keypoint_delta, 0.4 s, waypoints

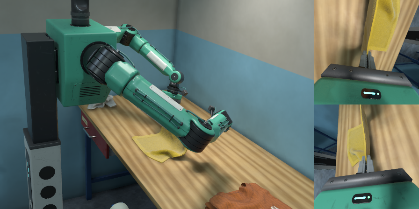R 218 773 1542, -52 68 52, 84 31 44, 3. L 97 769 1785, -21 94 -26, -85 -31 -43, 3. Base. Camera 1696, 2 37 93, 100 -6 0

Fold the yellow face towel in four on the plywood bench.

R501503501498499498505501502 L502503502497499498504502502 B500500500
